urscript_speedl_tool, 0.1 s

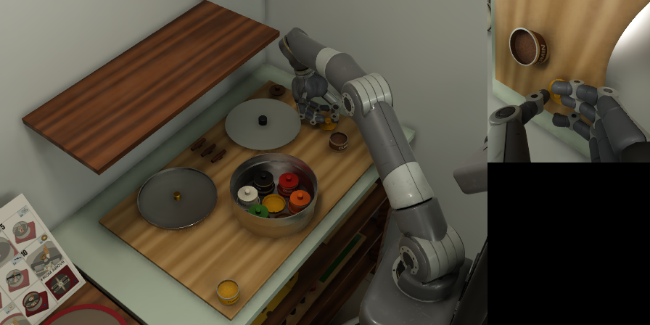R 196 1279 1402, 30 95 -12, -89 32 32, 20, tips 0 -48 176, 30 -17 152, 0 -4 167, -30 -16 152. Base. Camera 1321, -3 73 69, 100 4 0

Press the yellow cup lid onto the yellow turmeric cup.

speedl(in_tool([-0.002, 0.010, 0.025, 0.00, 0.00, 0.00]), a=5)
rq_move(222)
set_thumb([0.000, 0.000, 0.000])
set_index([0.000, 0.000, 0.000])
set_middle([0.000, 0.000, 0.000])
set_ring([0.000, 0.000, 0.000])
set_base([0.000, 0.000, 0.00])
